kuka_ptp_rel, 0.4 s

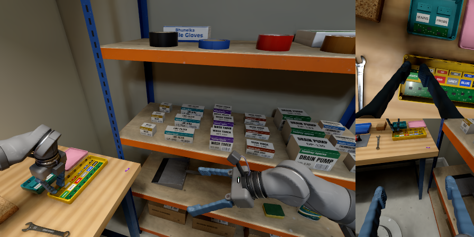R joints 32 63 -41 137 -122 53 -22, 438 -101 152, 39 74 -54, 91 -40 11, 124. L joints 84 57 -94 91 -139 101 73, 578 429 46, 10 23 -97, 93 -37 1, 16. Camera 110 -8 602, 86 -8 -50, -9 -100 0

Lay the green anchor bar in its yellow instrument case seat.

L: PTP_REL {A1 -1.82, A2 -0.34, A3 0.15, A4 -0.61, A5 -0.20, A6 -1.82, A7 1.05}
L: GRIP(15.0)
